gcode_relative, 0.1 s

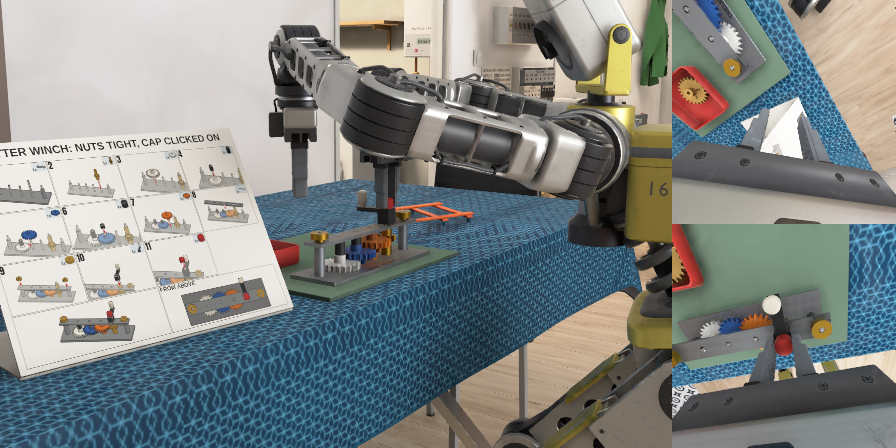R 412 -47 117, 1 0 -100, -22 -98 -1, 23. L 440 256 180, 0 0 -100, -48 88 0, 41. Base. Camera -130 1416 367, 40 -90 -19, -92 -40 0

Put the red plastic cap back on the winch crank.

T1 G91 G1 X0.0 Y0.0 Z0.0 A0.0 B0.0 C0.0 S0.0
